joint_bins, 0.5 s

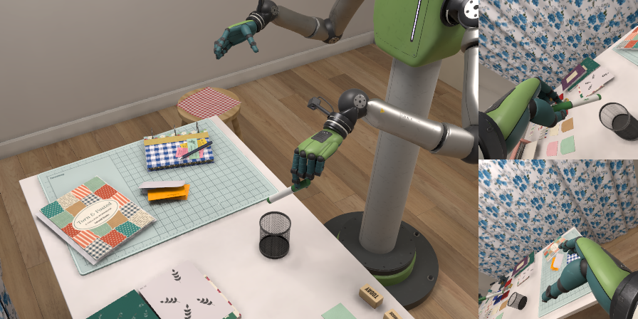R joints -6 29 15 124 59 -47 60, 513 -268 305, 46 84 -28, 87 -49 -2, 96, tips 15 -12 123, 21 106 124, 4 106 125, -13 107 122, -28 104 102. L joints 37 38 -31 102 6 -73 40, 664 310 260, 35 22 -91, -91 -14 -38, 5, tips 16 -33 124, 16 -60 125, 7 -45 63, -10 -43 56, -22 -42 51. Camera 1246 1054 1092, -38 -68 -63, -87 49 -1

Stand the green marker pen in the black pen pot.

128 128 128 128 128 128 128 255 128 128 128 128 128 128 128 128 128 128 128 128 128 128 128 148 132 104 113 154 146 66 0 128 128 128 128 128 128 128 128 128 128 128 128 128 128 128
